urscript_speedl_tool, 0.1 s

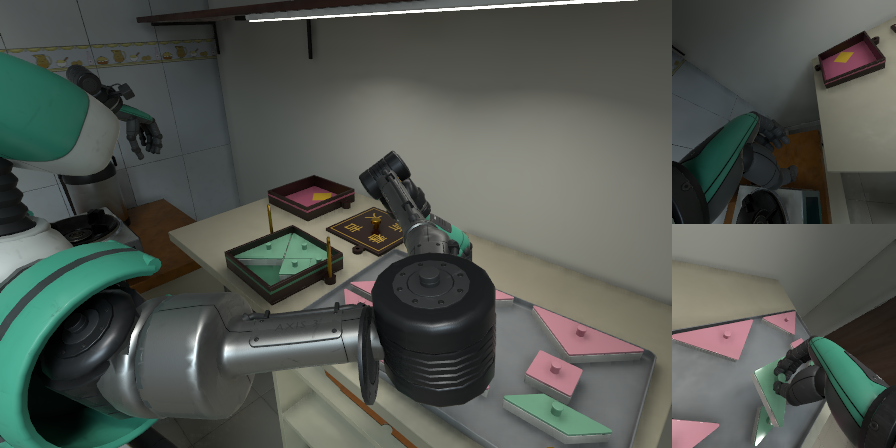R 176 407 567, 0 100 -1, 98 0 -21, 5, tips 15 35 125, 24 56 126, 6 55 125, -10 42 58, -22 41 53. L -512 285 1012, 1 100 0, -39 1 -92, 36, tips 15 -22 125, 21 -72 126, 4 -73 125, -12 -73 122, -27 -75 109. Base. Camera 529, -1 46 89, 100 3 0

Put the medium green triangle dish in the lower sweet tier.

speedl(in_tool([0.100, -0.152, -0.120, -0.02, 0.00, -1.67]), a=5) # right
rq_move(255) # right
set_thumb([0.000, 0.000, 0.000]) # right
set_index([0.000, 0.000, 0.000]) # right
set_middle([0.000, 0.000, 0.000]) # right
set_ring([0.000, 0.000, 0.000]) # right
set_little([0.000, 0.000, 0.000]) # right
speedl(in_tool([0.000, 0.000, 0.000, 0.00, 0.00, 0.00]), a=5) # left
rq_move(160) # left
set_thumb([0.000, 0.000, 0.000]) # left
set_index([0.000, 0.000, 0.000]) # left
set_middle([0.000, 0.000, 0.000]) # left
set_ring([0.000, 0.000, 0.000]) # left
set_little([0.000, 0.000, 0.000]) # left
set_base([0.000, 0.000, 0.00])
